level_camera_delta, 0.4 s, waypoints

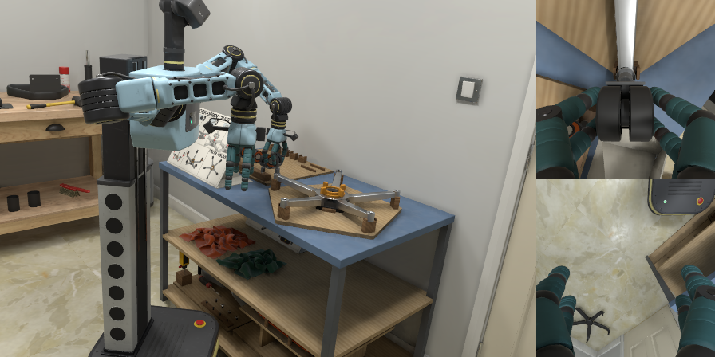R -43 338 1042, 0 100 0, 7 0 100, 112, tips 19 -66 131, 19 66 131, -19 66 131, -19 -66 131. L 61 498 1782, -4 100 3, -53 1 -85, 44, tips 19 30 130, 19 -31 131, -19 -30 131, -19 30 131. Base. Camera 1398, 2 31 95, 100 -7 0

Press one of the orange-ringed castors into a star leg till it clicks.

R499500500500500500500r500500500 L500480500500500500525t500513500i500487500m500486500r500513500 B500500500
